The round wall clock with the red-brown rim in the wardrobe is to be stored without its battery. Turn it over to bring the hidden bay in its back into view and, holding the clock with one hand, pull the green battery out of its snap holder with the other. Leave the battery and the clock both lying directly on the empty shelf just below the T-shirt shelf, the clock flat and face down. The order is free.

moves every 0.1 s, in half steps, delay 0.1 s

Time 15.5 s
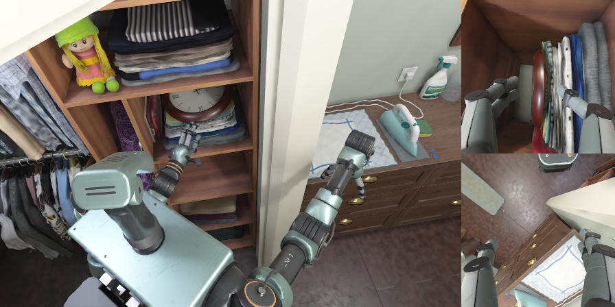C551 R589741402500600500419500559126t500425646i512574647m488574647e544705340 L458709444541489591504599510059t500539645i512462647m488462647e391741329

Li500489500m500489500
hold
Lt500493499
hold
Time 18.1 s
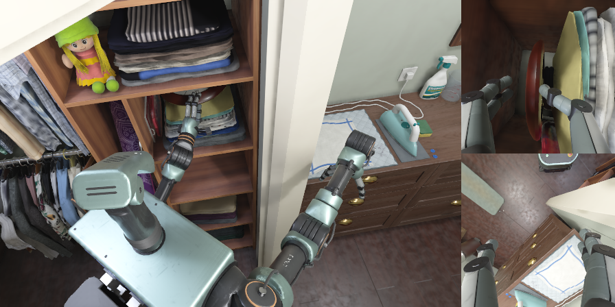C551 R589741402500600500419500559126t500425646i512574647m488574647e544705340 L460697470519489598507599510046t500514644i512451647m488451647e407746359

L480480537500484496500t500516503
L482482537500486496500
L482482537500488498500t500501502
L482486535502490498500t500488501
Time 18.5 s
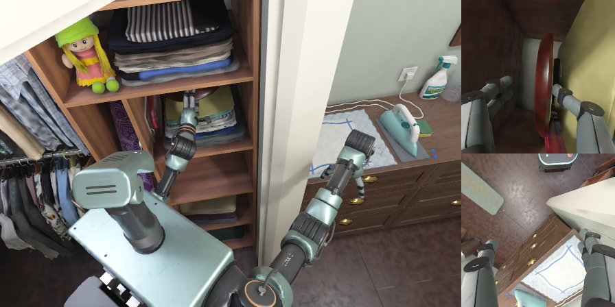C551 R589741402500600500419500559126t500425646i512574647m488574647e544705340 L456694478509489599508599511064t500532647i512451647m488451647e409744369

L482490535502492498500t500486500
L482492535500494498500
L482490533500496498500
L482490533500496498500
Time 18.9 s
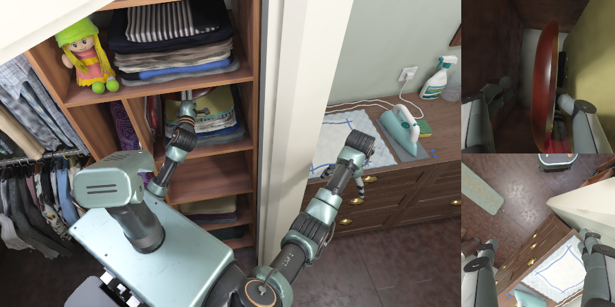C551 R589741402500600500419500559126t500425646i512574647m488574647e544705340 L453693486504488599509599511054t500522648i512451647m488451647e406743375

L484490533500494498500
L484490531500494500500
L486490531500496500500
L491492519
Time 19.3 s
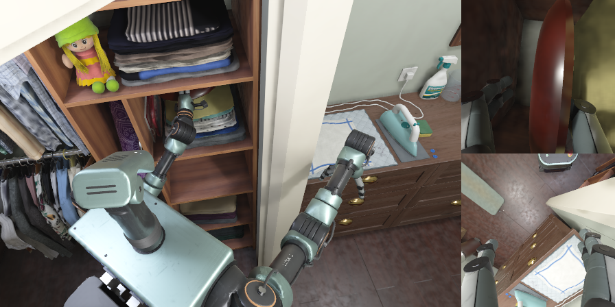C551 R589741402500600500419500559126t500425646i512574647m488574647e544705340 L450692493501488599509599512053t500522648i512451647m488451647e404740383

hold
hold
L498496496502498500500
L498496496
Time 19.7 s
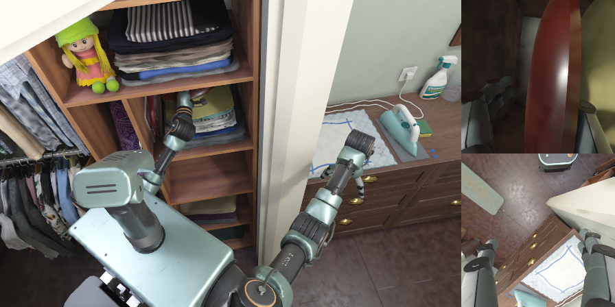C551 R589741402500600500419500559126t500425646i512574647m488574647e544705340 L449691495500488599509599512054t500522648i512451647m488451647e403739386

hold
hold
Lt500492498i500504500m500504500
hold
Li500504500m500504500
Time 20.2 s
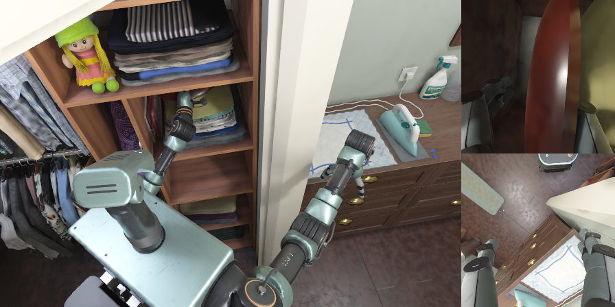C551 R589741402500600500419500559126t500425646i512574647m488574647e544705340 L449692495499488599509599512052t500521648i512452647m488452647e403739386

Lt500494498i500505500m500505500
hold
Lt500494498i500505500m500505500
Li500505500m500505500
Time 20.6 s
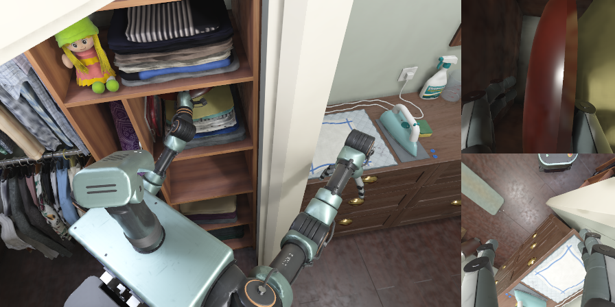C551 R589741402500600500419500559126t500425646i512574647m488574647e544705340 L449692495499488599509599512046t500521648i512457647m488457647e403739386

Lt500494498i500505500m500505500
Li500505500m500505500
Li500505500m500505500
Li500505500m500505500
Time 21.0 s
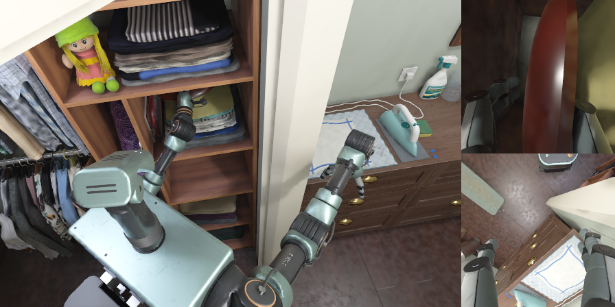C551 R589741402500600500419500559126t500425646i512574647m488574647e544705340 L449692495499488599509599512041t500521647i512463647m488463647e403739386

Li500505500m500505500
Lt500495498i500505500m500505500
Li500505500m500505500
Li500506500m500506500
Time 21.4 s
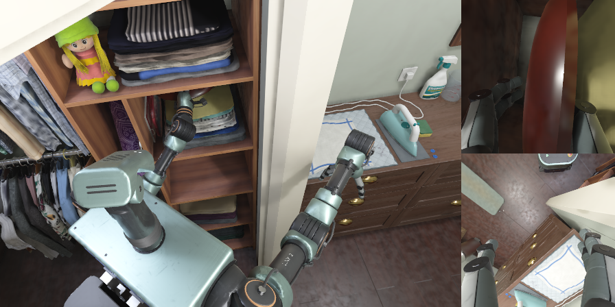C551 R589741402500600500419500559126t500425646i512574647m488574647e544705340 L449692495499488599509599512035t500521647i512469647m488469647e403739386

Li500506500m500506500
Lt500495499i500506500m500506500
Li500506500m500506500
Li500506500m500506500
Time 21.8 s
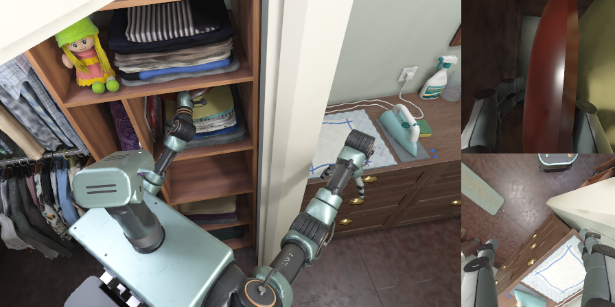C551 R589741402500600500419500559126t500425646i512574647m488574647e544705340 L449692495499488599509599512029t500521647i512475647m488475647e403739386

Li500506500m500506500
Lt500495498i500506500m500506500
Li500506500m500506500
Li500506499m500506499
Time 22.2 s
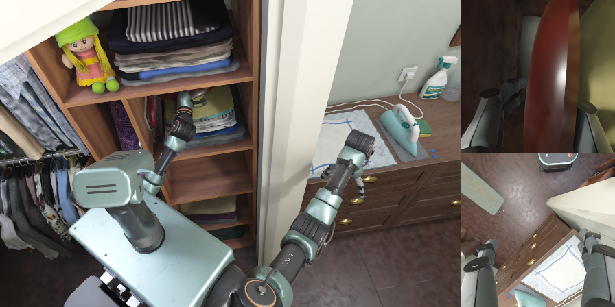C551 R589741402500600500419500559126t500425646i512574647m488574647e544705340 L449692495499488599509599512023t500521647i512481647m488481647e403739386

Lt500496499i500506500m500506500
Li500506500m500506500
Li500505500m500505500
Li500506500m500506500
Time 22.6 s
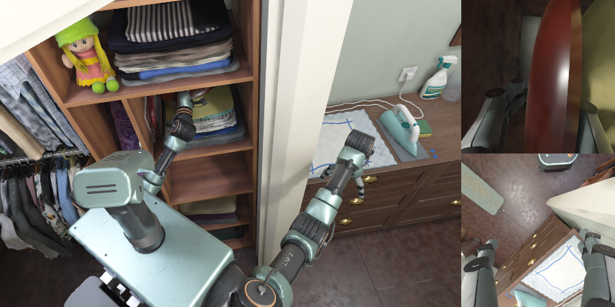C551 R589741402500600500419500559126t500425646i512574647m488574647e544705340 L449692495499488599509599512017t500522647i512488647m488488647e403739386

Li500506500m500506500
Li500505500m500505500
Lt500492497i500502499m500502499
Lt500478491i500510494m500510494
Lt500466483i500519489m500519489
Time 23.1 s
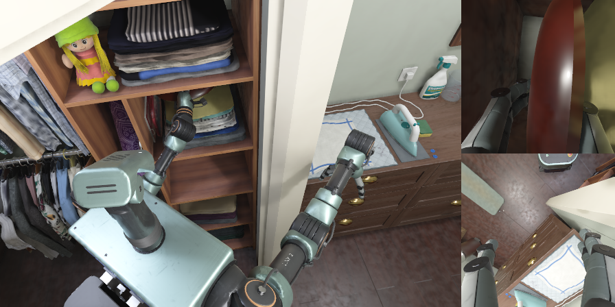C551 R589741402500600500419500559126t500425646i512574647m488574647e544705340 L449692495499488599509599512012t500522647i512493647m488493646e403739386

Lt500462478i500524486m500523486
Lt500463479
hold
Lt500464480
hold
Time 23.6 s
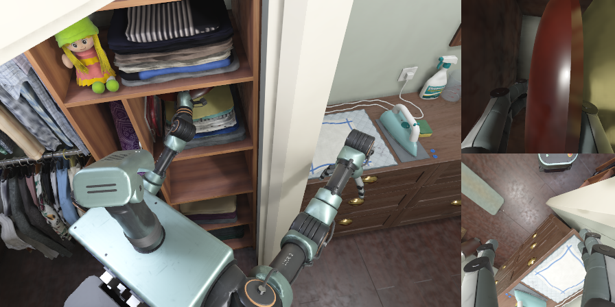C551 R589741402500600500419500559126t500425646i512574647m488574647e544705340 L449692495499488599509599512009t500520646i512494646m488494646e403739386

hold
hold
hold
hold
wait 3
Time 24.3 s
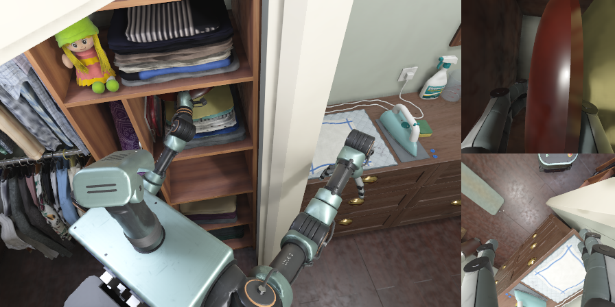C551 R589741402500600500419500559126t500425646i512574647m488574647e544705340 L449692495499489599509599511009t500520646i512494646m488494646e403739386

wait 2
L500494494
L503490488508500502500
L503486480516500507500
L503482476521498509500
L503480476521498509500
